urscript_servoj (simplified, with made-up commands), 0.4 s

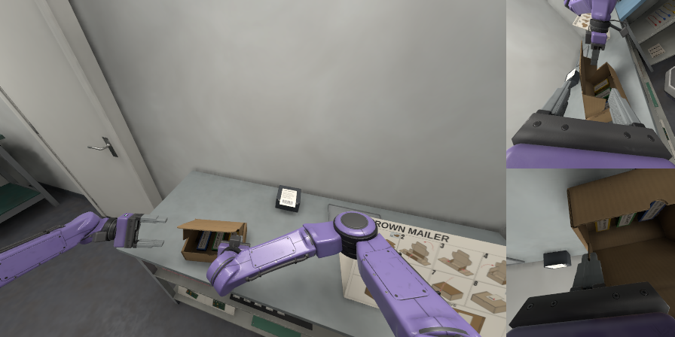R joints 77 13 76 110 -113 -122 156, 481 11 124, 77 -15 -62, 21 98 2, 2. L joints 102 71 52 88 21 -83 34, 490 268 204, 1 -96 -27, -54 22 -81, 70. Torso joints 834. Base. Camera 136 -8 714, 80 -8 -60, -10 -100 0
right: servoj([1.3474, 0.2323, 1.3267, 1.9182, -1.9750, -2.1340, 2.7206])
right: rq_move(249)
left: servoj([1.7760, 1.2400, 0.9160, 1.5289, 0.3693, -1.4490, 0.5912])
left: rq_move(65)
set_torso([0.834])
set_base([0.000, 0.000, 0.0000])

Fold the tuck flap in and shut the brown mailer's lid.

right: servoj([1.3472, 0.2317, 1.3255, 1.9212, -1.9773, -2.1372, 2.7261])
right: rq_move(255)
left: servoj([1.5642, 0.9882, 0.9751, 1.2082, 0.8517, -1.9318, 0.8649])
set_base([0.000, 0.000, -0.0003])
